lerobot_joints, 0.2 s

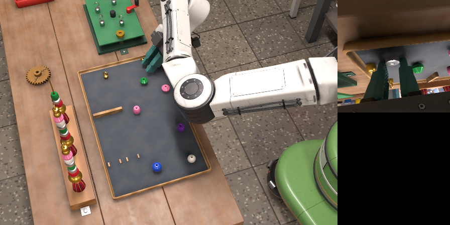R joints 22 71 87 95 -33 -108 -105, 630 -463 23, 64 -2 -77, 4 100 0, 21. Torso joints 388. Base. Camera 996 369 1095, -26 -50 -83, -89 46 0
{"j1.pos": 21.7, "j2.pos": 71.2, "j3.pos": 86.9, "j4.pos": 95.0, "j5.pos": -33.1, "j6.pos": -108.4, "j7.pos": -105.3, "grip.pos": 23, "t1.pos": 387.6, "forward.pos": 0.0, "left.pos": 0.0, "turn_left.pos": 0.0}

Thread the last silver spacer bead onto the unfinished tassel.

{"j1.pos": 21.8, "j2.pos": 73.8, "j3.pos": 87.9, "j4.pos": 95.2, "j5.pos": -36.0, "j6.pos": -108.0, "j7.pos": -106.7, "grip.pos": 19, "t1.pos": 387.7, "forward.pos": -0.1, "left.pos": 0.0, "turn_left.pos": 0.0}
